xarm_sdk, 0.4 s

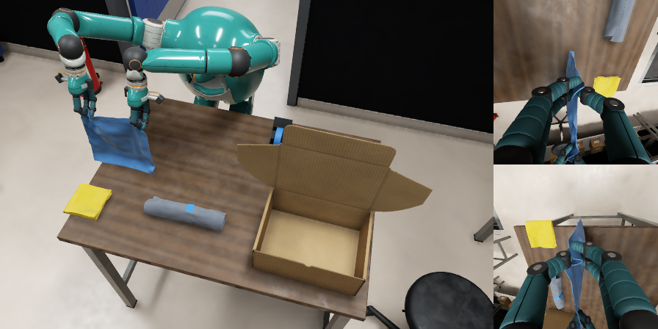R 555 -277 216, 23 1 -97, -97 0 -23, 0, tips 0 -5 145, 12 0 145, -12 5 148. L 556 -86 214, 23 -6 -97, 97 0 23, 0, tips 0 4 145, 12 0 146, -12 -4 147. Base. Camera 1321 470 1184, -58 -15 -80, -25 97 1
right.set_servo_cartesian([554.6, -277.0, 216.3, -166.8, 0.5, -89.6])
right.set_gripper_position(0)
right.move_thumb(0.0, -4.6, 145.3)
right.move_index(11.5, 0.5, 144.9)
right.move_middle(-11.5, 4.8, 148.5)
left.set_servo_cartesian([555.6, -85.5, 214.2, 166.7, 3.5, 89.4])
left.set_gripper_position(0)
left.move_thumb(0.0, 3.9, 144.7)
left.move_index(11.5, 0.5, 145.7)
left.move_middle(-11.5, -3.6, 147.2)
base.move(0.0, 0.0, 0.0)

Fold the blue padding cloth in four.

right.set_servo_cartesian([506.9, -278.2, 240.8, -167.8, 0.9, -89.6])
right.move_thumb(0.0, 21.0, 129.4)
right.move_index(11.5, -16.7, 135.0)
right.move_middle(-11.5, -20.7, 133.7)
left.set_servo_cartesian([507.4, -84.9, 239.6, 167.7, 3.5, 89.7])
left.move_thumb(0.0, -21.1, 128.6)
left.move_index(11.5, 19.3, 135.1)
left.move_middle(-11.5, 18.4, 134.7)
